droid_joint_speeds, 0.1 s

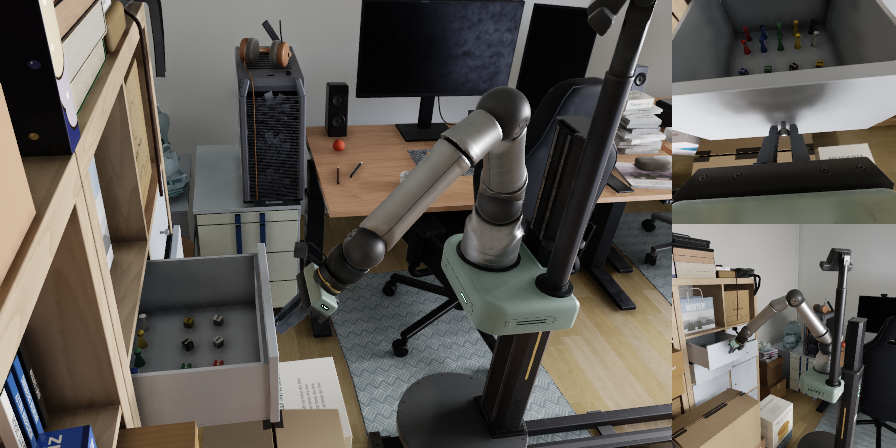R joints -58 32 -29 104 -41 13 75, 605 297 994, 68 2 -73, 1 -100 -1, 15. Torso joints 516. Base. Camera 681 1148 1770, -17 -83 -54, -98 17 4

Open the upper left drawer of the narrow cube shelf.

[-0.45, -0.10, -0.34, 0.30, -0.12, -0.07, 0.27, 1.00, 0.000, 0.000, 0.000, 0.00]
